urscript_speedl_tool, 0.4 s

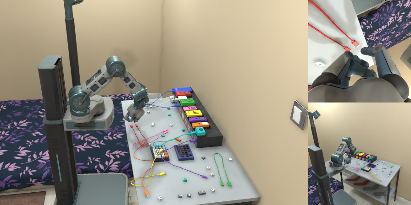R -127 1056 1786, -26 85 46, -42 -53 74, 0, tips 0 21 128, 18 0 157, 0 -19 96, -17 0 157. Base. Camera 1115, 1 46 89, 100 -2 0

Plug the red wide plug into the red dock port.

speedl(in_tool([0.005, -0.022, 0.026, -0.01, -0.01, 0.00]), a=5)
rq_move(255)
set_thumb([0.000, 0.000, 0.000])
set_index([0.000, 0.000, 0.000])
set_middle([0.000, 0.000, 0.000])
set_ring([0.000, 0.000, 0.000])
set_base([0.000, 0.000, 0.000])
